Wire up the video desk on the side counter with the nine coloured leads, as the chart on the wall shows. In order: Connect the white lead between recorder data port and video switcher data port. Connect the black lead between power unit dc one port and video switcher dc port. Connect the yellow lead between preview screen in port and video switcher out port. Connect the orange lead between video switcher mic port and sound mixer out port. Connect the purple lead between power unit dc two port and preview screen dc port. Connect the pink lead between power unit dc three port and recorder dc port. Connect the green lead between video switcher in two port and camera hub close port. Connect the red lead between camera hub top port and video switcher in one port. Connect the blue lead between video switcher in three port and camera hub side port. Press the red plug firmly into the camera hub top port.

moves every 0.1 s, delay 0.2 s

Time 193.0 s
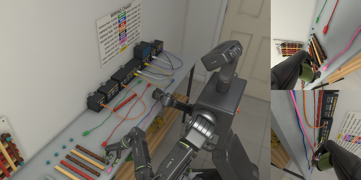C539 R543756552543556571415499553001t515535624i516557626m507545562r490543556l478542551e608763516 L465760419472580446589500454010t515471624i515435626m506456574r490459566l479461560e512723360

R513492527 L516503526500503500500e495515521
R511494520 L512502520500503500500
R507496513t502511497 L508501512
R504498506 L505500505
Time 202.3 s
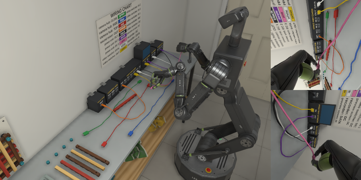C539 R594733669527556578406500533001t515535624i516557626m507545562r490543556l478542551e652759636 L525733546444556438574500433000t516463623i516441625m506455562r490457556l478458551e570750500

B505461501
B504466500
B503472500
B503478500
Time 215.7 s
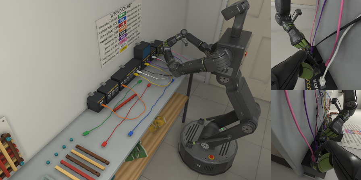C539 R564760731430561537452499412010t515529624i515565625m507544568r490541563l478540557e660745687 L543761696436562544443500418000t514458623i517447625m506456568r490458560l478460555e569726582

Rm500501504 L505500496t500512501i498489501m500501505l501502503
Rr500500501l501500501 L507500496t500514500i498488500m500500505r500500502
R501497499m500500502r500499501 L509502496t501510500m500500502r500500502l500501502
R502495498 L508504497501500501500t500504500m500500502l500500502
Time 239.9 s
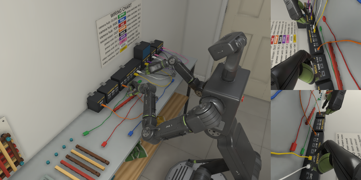C539 R520748606461568562413494451016t515525624i516568625m506544575r490540566l479539560e612753557 L480748539423564504500506400015t515474624i515432625m506457574r490460566l479461560e518736441

R490501499497517499500e487497496 L470500466501483496500
R490500500498517499500e487496499 L470501466501483496500
R490500499498517499500e486495499 L470501466501482496500
R490500499497517499500e485493500 L470501466500483496500
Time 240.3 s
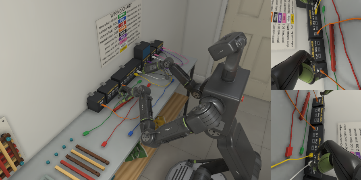C539 R516749607479572567403494475016t515525624i516568625m506544575r490540566l479539560e605752554 L467748524429569486526507404015t515474624i515432625m506457574r490460566l479461560e517737436

R490501500497518499500e483491501 L470500467500483496500
R490500501497518499500e482490501 L470500467501483497500
R490500501497517499500e481488502 L470500466501483497500
R490500500498517499500e481486503 L470500466501483496500
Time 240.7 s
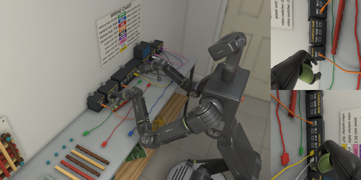C539 R512749607498575566400495503016t515525624i516568625m506544575r490540566l479539560e598749555 L453749509439573469551506414015t515474624i515432625m506457574r490460566l479461560e515735433

R491501501498517499500e481485504 L469500467501484496500
R491501502497517499500e480483504 L469501467501484496500
R491503501497516499500e482483504 L471504469501485497500
R492506501498514500500e485484504 L472507472501486498500
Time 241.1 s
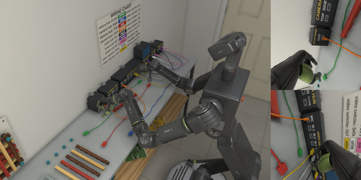C539 R508750607514577562403497525016t515525624i516568625m506544575r490540566l479539560e592744556 L441750495452577458569503428015t515474624i515432625m506457574r490460566l479461560e513733433

R494512501499510500500e490488505 L474511477500490498500
R495516501499508500500e493490505 L475515482500492498500
R497518502498507500500e493491504 L477517485500494499500
R497516502498506500500e493493500 L479516487501495500500
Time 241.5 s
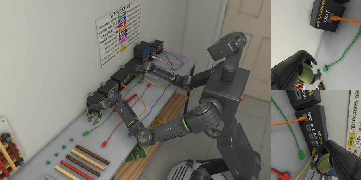C539 R504756608527579555411499545016t515525624i516568625m506544575r490540566l479539560e585737558 L427756482465579450582500443015t515474624i515432625m506457574r490460566l479461560e511729434

R498513500499504500500 L485512490501496500500
R498507499500502500500 L491507494500498500500
R500502500 L496502497500499500500
hold
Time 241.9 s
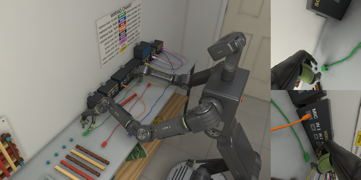C539 R503762608531580552414500551016t515525624i516568625m506544575r490540566l479539560e583735558 L420762478469580448586500448015t515474624i515432625m506457574r490460566l479461560e510727437

hold
hold
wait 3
R502500501 L501498500
L501498501
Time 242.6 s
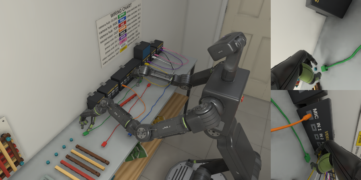C539 R503762608531579552414500551016t515525624i516568625m506544575r490540566l479539560e583735558 L419762478469580448586500449015t515474624i515432625m506457574r490460566l479461560e510726437

L502498501
hold
hold
R501500500501502500500 L501500499499503501500
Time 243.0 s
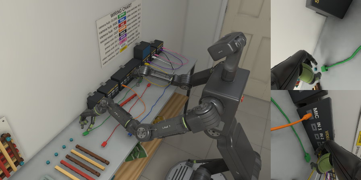C539 R503762608531579552414500551016t515525624i516568625m506544575r490540566l479539560e583735558 L419762478469580448586500449015t515474624i515432625m506457574r490460566l479461560e510726438

R501501500502504499500 L502502498498507502500
R500502499502505498500 L502505497498511503500
R499504499503507498500 L502506497497514503500
R500506500504507498500 L502508496497515503500
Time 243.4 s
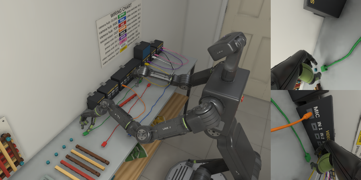C539 R503763608534578552416500554016t515525624i516568625m506544575r490540566l479539560e582735557 L419763478464578449582500443015t515474624i515432625m506457574r490460566l479461560e510727436

R500507500504507498500 L502509497497514503500
R501509500503505498500 L502511498498511502500
R501510500502503499500 L502511499499507501500
R502509501 L502507500499503501500
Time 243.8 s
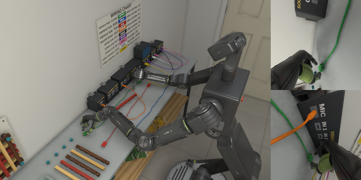C539 R502766608542574552422500563016t515525624i516568625m506544575r490540566l479539560e577731554 L419767477450574454568500427015t515474624i515432625m506457574r490460566l479461560e512731427

R502504501 L502504500
R502501500
Lt501500501
hold
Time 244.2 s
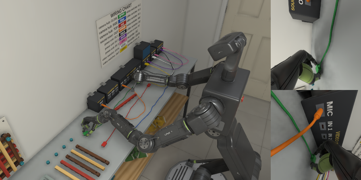C539 R503770608544573552423500564016t515525624i516568625m506544575r490540566l479539560e576730553 L419770477447573456564500424015t514474624i515432625m506457574r490460566l479461560e513732425

Lt502501501
L501502499
R501500500 Lt503501500i501500500
R501501500
hold
R501501500t500501500 Lt503501500
Ri499501500
hold
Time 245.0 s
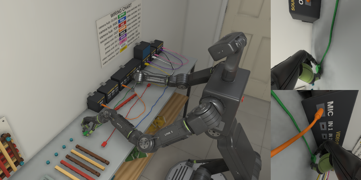C539 R503770608544573552423500564016t515525624i515568625m506544575r490540566l479539560e575730553 L419770477447573456564501424015t514475624i515432625m506457574r490460566l479461560e512732425

Rt501506500i500497501 Lt502495500i500504500
L503502500t501495500
Ri500496500 L503501501i500504500
Rt501505500i501493500 Lt501495500i500506500
Rt500505500i501492500 Lt501495500i501506500
L503501500i501507500
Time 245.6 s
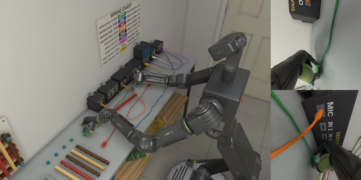C539 R502770608544573553423500564010t514530625i515566626m506544575r490540566l479539560e575730553 L419770477447573456564501424011t514471624i515434626m506457574r490460566l479461560e513732425

Rt501506498i501491497m500500499 Li501509499
R503501500t502517494i503481493m500500497r500500498l501501498 Lt501491497i502513496m500500499r500500499l500500499
Rt503527489i505472487r500500497l501500497 L502501499500500499500t503480493i504523491m500500497r500500497l500500497
Rt503529488i505472487m500500497 Lt504472488i506530486l501500497
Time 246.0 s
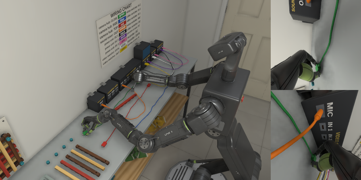C539 R502770608543573553423499564007t515531625i515563627m506544574r490540566l479539560e575730553 L419770477447573456564501423008t514469625i515436627m506457574r490460566l479461560e513732425

Rt503529488i505470487m500500497r500500497l501500497 Lm500500497r500500497
Rm500500497r500500497 Lt504472488m500500497r500500497l501499498
Rt505528489m500500497l501500497 Lm500500497l501500498
R502501499t506528489m500500497r500500497l500500498 L502500499t503473489m500500497r500500497l500500498
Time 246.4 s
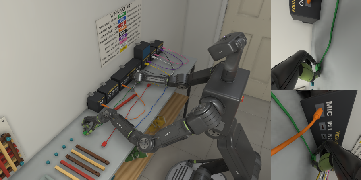C539 R503769609543573553423499564005t513533624i517562626m506544570r490540562l479539556e575730553 L420770477447573457564501423005t515467624i515438626m507456571r490460562l479461557e513732425

R502499499 L502498499m500500497r500500497l500500498
R502494497i504470486m500500497r500501497l500500498 L503493497
R503488495 L504486493t503476491i505526490m500500497r500499497l500499498
R504481493t505521492i502477491m500500497r500501498l500501498 L506480489t502484495i503518494m500500497l500499498
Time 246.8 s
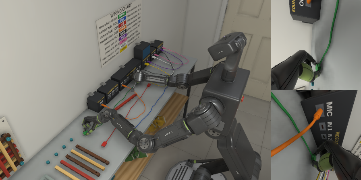C539 R502769608544573552423500564005t514533624i517562626m506544567r490540559l479539554e576730553 L420770477448573456564500423005t514467624i515438626m507456567r490460559l479460554e513732424

R505476491t504513496i501485495m500500497 L509476486t501487496i502514495e497493482
R506472490m500501498r499501499 L511472485m500499498r499499499l500499499
R507469489t502514496l500501499 L512468486t502485496i503516495m500499498l500499499
R511467488r499501499 L515467487t502483494i503519493r499498499
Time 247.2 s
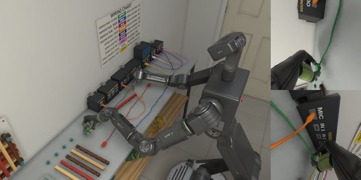C539 R504761605543573552423500564006t516532624i515562626m507544563r490541557l479540552e577732553 L423761472448573456564500423006t514468624i515438626m507456564r491459557l479459552e512730416

R516465486t501518494i503483494r500502499l500501499 L520465488t503480493i504522492
R522465484t501521493i503480493l500501500 L526464487t502477491i504524490
R527466481t501523491i504478491 L530464485t502475490i505527489
R530467479500499499500t502526490i505475490 L533465484500501500500t502472488i506529487
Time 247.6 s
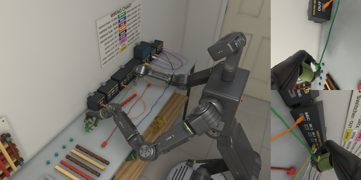C539 R509746599543574552423500564007t517532625i515562626m507545563r490542556l478541551e579734554 L430747466447573457564500423006t516468624i515437626m507455562r490457556l478458551e512727407

R532467478500497499500t502528489i505473488 L535467484500502500500t502473489
R532467478500495499500t503529488i506471487 L536467485499503500500
R531466478501493499500t502529488e502507492 L536466486499504500500
R531465478501493500500e494513468 L536466487500505499500
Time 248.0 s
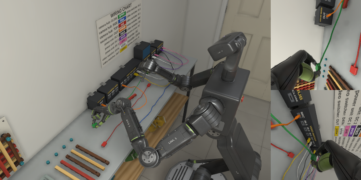C539 R522732589541574554421499561006t516532624i515562626m507545563r490543556l478542551e584737556 L444732459446573458562501422006t515467624i515438626m507455562r490457556l478458551e514723396

R531465477500493500500e487512452 L536466487500506499500
R530468479500493499500e485506451 L534468487500505500500
R528471482501494499500e486500457 L531471488500504500500
R522478487501495499500e488496468 L524478492500504500500
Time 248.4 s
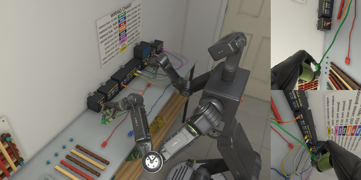C539 R533719581535574558415499553006t516532624i515562626m507545563r490543556l478542551e581741544 L458720454443573462556500417006t515467624i515438626m507455562r490457556l478458551e515718388

R515486492e491495479 L516484496
R508492496500499499500t502526490i505474489e495496488 L510491498499501499500t502476490i505526489
R504496499t501518494i503482494m500500499r500501499l500500499e498498495 Lt501484495i503518494
R502498500t500514496i502486496 Lt500488496i502515495
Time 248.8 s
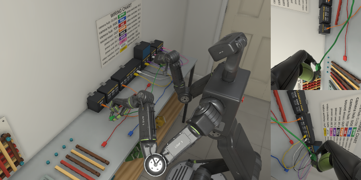C539 R542710574531573561411499546006t516532624i515562626m507545563r490543556l478542551e576741530 L468710450440572465551501414006t515467624i515438626m507455562r490457556l478458551e516713383

hold
hold
Ri503485495l501500501
hold
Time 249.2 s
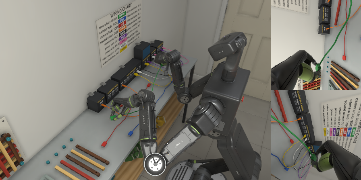C539 R543709574531573561411500546007t515532625i515563626m507545562r490544555l478542550e576740529 L469710450441573465551500414007t514468624i515438626m507455562r490457556l478458551e516712383

L502498501
hold
L501498501
L501498501
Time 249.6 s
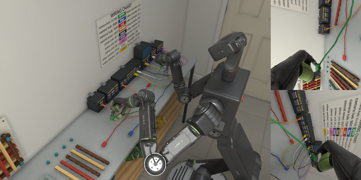C539 R543709574531573561411500546007t515532625i516562626m507545562r490544555l478542551e576740529 L469710450441573465551500414007t514468624i515438626m507455562r490457556l478458551e516712383

hold
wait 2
Rt502515495m500500501
hold
B506498500
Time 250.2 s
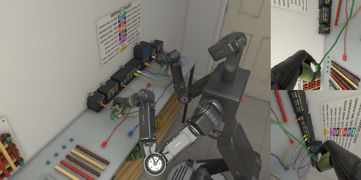C539 R543709574531573561411500546007t514532625i516562626m507545562r490544555l478542551e576740529 L469709450441573465551500414007t514468624i515438626m507455562r490457556l478458551e516712384

B517494501
B528490502
B531489502
B525491501
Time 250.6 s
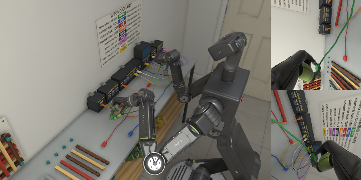C539 R542708575531573561411499546007t515532624i516562626m507545563r490544555l478542551e574740531 L468709451441572465551500414007t514468624i515438626m507455562r490457556l478458551e514712386

B512496500
L507496494501500501500
Rt503515496i501485495
L504498496
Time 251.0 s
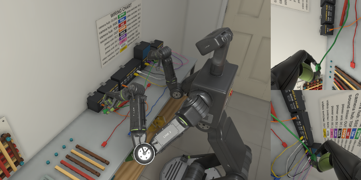C539 R531711587531573560411501545007t515532624i516562626m507545563r490544556l478542551e566740540 L458710463442573464551499414007t514468624i515438626m507455562r490457556l478458551e507712394

hold
Lt502486496i502514496
hold
hold
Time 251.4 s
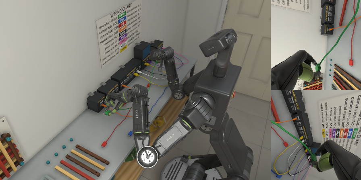C539 R534709583530573561411499545007t516532625i515562626m507545563r490544555l478542551e567740539 L461709459441572465552501414007t514468624i515438626m507455562r490457556l478458551e508712393

hold
hold
hold
hold
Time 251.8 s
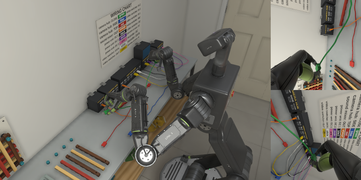C539 R533709584531573561411499545007t516532625i515562626m507545563r490544555l478542551e567740539 L460709460441572465551500414007t515468624i515437626m507455562r490457556l478458551e508712393

hold
R501499501500498500500 L502498505500501500500
R500499501500495500500t500515495 L504498509500503500500
R498499501500492500500e503502506 L507498516500506501500
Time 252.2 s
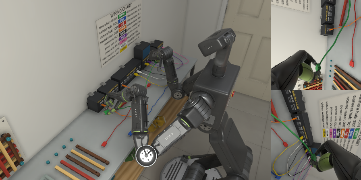C539 R533709584531573561411500545007t516532625i515562626m507545563r490544555l478542551e567740539 L460709460441573465551500414007t515468624i515437626m507455562r490457556l478458551e508712393

R496499501500489500500e504503511 L509499523500509501500
R495500501500485501500e505504513 L510499529499511500500
R494500502500482501500e506504514 L511498533499513500500
R494499502500482500500e507503516 L511498534500514501500
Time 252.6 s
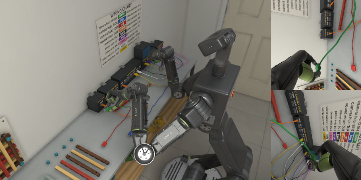C539 R531709585523573564406500535007t515532624i515562626m507545563r490544555l478542551e568741542 L462709467438572470544500410007t515468624i515437626m507455562r490457556l478458551e505714398

R494499502501482500500t502516495i503484495e508502518 L512499534500513501500
R494499502500482501500t501519494i503481493e508502519 L512499533500513500500
R494500502499482500500t502522493i504478492e508501519 L512499535500513500500
R493500502499482500500t502524491i504476490e508500520 L512499538500513499500
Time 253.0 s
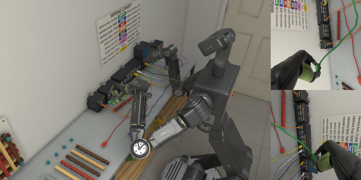C539 R527709586502572569400499504007t515532624i515562626m507545563r490544555l478542551e572742551 L467709484432572483523499403007t515468624i515437626m507455562r490457556l478458551e501716410

R492501503498483500500t503527490i505473489e507499520 L512500540499513499500
R491502504497483499500t503529488i505471487e506497520 L513501543499513498500
R490502504497482498500e506495519 L514501546499513497500
R490502504497482498500i505471487e507495520 L515501547499514496500
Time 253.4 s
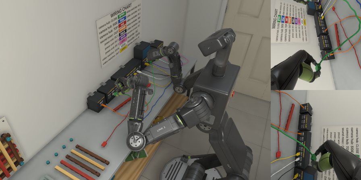C539 R522710587484573566402499478006t515532624i515562626m507545563r490544555l478542551e575742560 L471710501431573496503498400007t515468624i515437626m507455562r490457556l478458551e497718423

R490502504496482498500e507494520 L515501547499514496500
R490502504496483498500e507493520 L514501547500513497500t502484495i503518494
R490502504496483499500e507492520 L514501547500513497500t502481494i504521493
R489501504496482499500e507491521 L514501546499513496500t502478492i504523491
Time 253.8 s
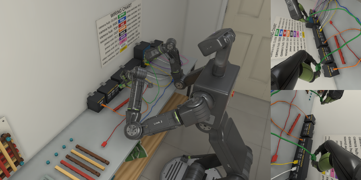C539 R516711588470577557412501452006t513533624i517562626m507545563r490544555l478542551e578739569 L478711523436577508483496402007t515468624i515437626m507455562r490457556l478458551e495717440

R489502503497482498500t506529488e507490520 L513502546499513496500t503476491i504525490
R489507504498483499500e510492518 L511506543500512498500t503473489i504527488
R488513505499485501500e514497516 L508512537501511500500t504472488i505528487
R489523505501487503500e519506511 L502523528502510502500t504472489i504529487
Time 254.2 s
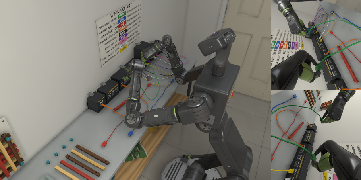C539 R511712589460580545426501433006t514533624i516562626m507545563r490544555l478542551e580735575 L483712542443580517466496406006t514468624i515438626m507455562r490457556l478458551e496715452

R489533505502488505500 L496533520504509505500
R488539506504490507500 L490540512505508507500
R487543507505492508500t505522492i503478491m500500499 L486545507505506508500
R488543507504494507500t504514496i501486495 L486544505504504507500
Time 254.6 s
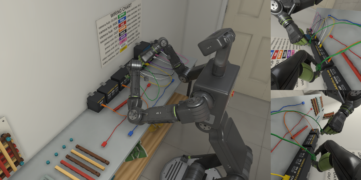C539 R505722592449578536442499419006t514533624i516562626m507545563r490544556l478542551e588738580 L484722556444578528452497412006t514468624i517438626m507455562r490457556l478458551e499719458

R489539507503496505500t504515495i501484494 L487540505503503504500
R489535506t503518494i502481493 L488536506
R489533506t502521492i504479492e499506490 L488533506t505474490i503526489
R490529505t501519494i503481494 L490529506500500501500t505482494i502518493
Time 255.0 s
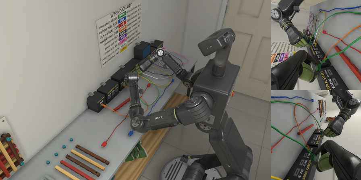C539 R499741595438570535450499413007t517532625i515562626m507545562r490544556l478542551e595745576 L477741560439571536446497416006t514468624i516438626m507455562r490457556l478458551e503728454

R492524504t501516495i503483495 L491525504t504485496i500515495
R495516502t501518494i503481494 L494516503t505487496i497514495
R497509501t500514496i502485495 L497509501
R499503500i502485495 Li502513496
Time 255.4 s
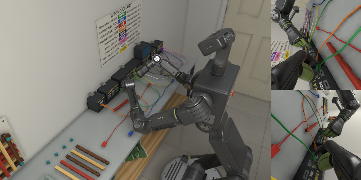C539 R494755598438570535451499413006t517532624i515563626m507545562r490544555l478542551e595747573 L472755563439570536446496416006t515468624i517438626m507455562r490457556l478458551e506732456

L500500499t501486496i502513496
Rm500500501
hold
hold
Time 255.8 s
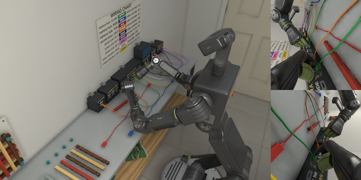C539 R493757599438570535451499413007t516532625i515562626m507545562r490544555l478542551e594747572 L471758563439570537446496416007t517469624i516438626m507455562r490457556l478458551e507732456

hold
hold
R500498499
L500499498t499486496
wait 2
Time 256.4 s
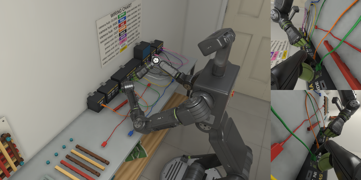C539 R493757599438570535451499413007t516532625i515562626m507545563r490544555l478542551e594747572 L471758563439570537446496416007t517469624i515438626m507455562r490457556l478458551e507732456

hold
hold
hold
hold
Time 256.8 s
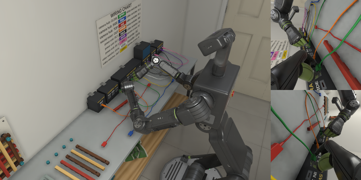C539 R493757599438570535451499413007t516532625i515562626m507545563r490544555l478542551e594747572 L471758563439570537446496416007t515469624i515438626m507455562r490457556l478458551e507732456

Rt499515495
L501498499
hold
hold
hold
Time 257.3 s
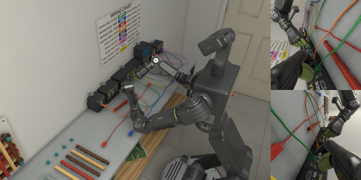C539 R493757599438570535451499413007t514532624i515562626m507545563r490544555l478542551e594747572 L471758563439570537446496416007t515469624i515438626m507455562r490457556l478458551e507732456

hold
hold
R499500500499500499500 L499501500500500499500
R496502501499501497500 L496503501499500498500
R494504502498501495500t502515496 L494504503498500498500
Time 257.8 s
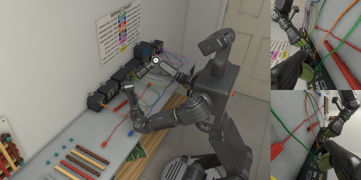C539 R493757599438570535451499413007t514532624i515562626m507545563r490544555l478542551e594747572 L471758563439570537446496416007t515469624i515438626m507455562r490457556l478458551e507732456

R493505503498501495500 L493505504498500498500
R493503503499501497500 L494503504
R495500503 L494500503499500500500
R496498503500500500500 L495499502
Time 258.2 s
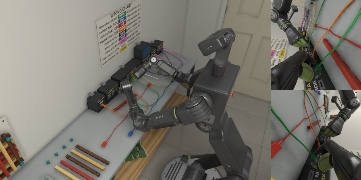C539 R490760600443575533449500414007t514532625i515562626m507545563r490544556l478542551e589744574 L468761565441573535446496416007t515469624i515438626m507455562r490457556l478458551e506730460

R496499502 L496499501
R496499502 L496499501t501484495i502515495
R496499502t502518494i503483494 L495499501t501481494i503518494
R497499502t502521493i503480493 Lt501478492i504520492
